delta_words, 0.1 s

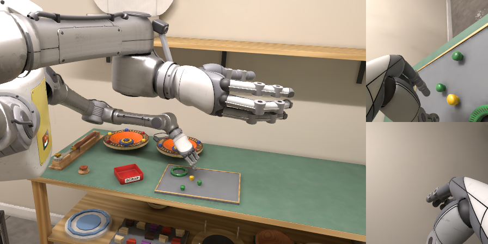R 140 113 506, 97 0 25, 25 13 -96, 104, tips 9 -10 133, 25 112 135, 7 113 135, -11 113 131. L 68 667 1255, 46 87 16, -38 4 93, 20, tips 14 -26 134, 17 -76 136, 7 -47 80, -11 -43 71. Base. Camera 749, 1 34 94, 100 -4 0

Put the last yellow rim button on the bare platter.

R right 0 tipaway 0 L left 1 down 15 near 11 tipaway 0 open 1t500500500i500500500m500500500r500500500 B500500500
